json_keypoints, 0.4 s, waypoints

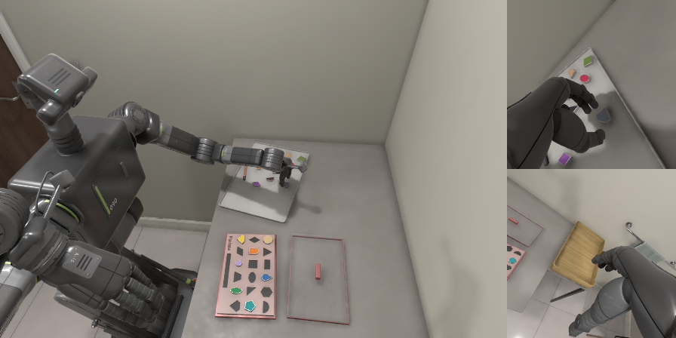R 313 -340 498, 0 0 -100, 100 0 0, 96, tips 15 -12 123, 21 106 124, 4 106 125, -13 107 122, -28 104 102. L 493 383 52, 0 0 -100, -16 -99 0, 34, tips 15 -22 124, 24 -72 126, 7 -71 126, -10 -40 66, -21 -39 59. Base. Camera 590 -538 1019, -17 70 -70, 98 19 -4
{"right": {"points": [312.8, -340.0, 618.0, 254.9, -339.8, 497.9, 370.9, -339.9, 498.0], "thumb": [15.0, -12.0, 123.1], "index": [21.1, 105.6, 124.2], "middle": [4.0, 106.3, 125.3], "ring": [-12.5, 106.7, 121.6], "little": [-28.1, 104.4, 102.2]}, "left": {"points": [493.2, 382.9, 172.2, 488.5, 356.0, 52.2, 497.4, 409.6, 52.1], "thumb": [15.2, -22.1, 124.5], "index": [23.7, -71.8, 125.9], "middle": [6.6, -71.1, 125.5], "ring": [-9.9, -40.2, 66.0], "little": [-21.0, -39.4, 59.0]}, "base": [0.0, 0.0, 0.000]}

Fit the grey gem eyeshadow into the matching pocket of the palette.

{"right": {"points": [313.1, -339.9, 618.0, 254.9, -339.9, 498.0, 370.9, -339.9, 497.9]}, "left": {"points": [498.7, 395.7, 152.2, 498.9, 368.9, 32.1, 498.0, 423.4, 32.3], "thumb": [15.5, -21.7, 124.5], "index": [23.7, -71.9, 125.8], "ring": [-9.9, -40.3, 65.3], "little": [-21.5, -39.5, 58.3]}, "base": [-0.2, 0.7, 0.000]}
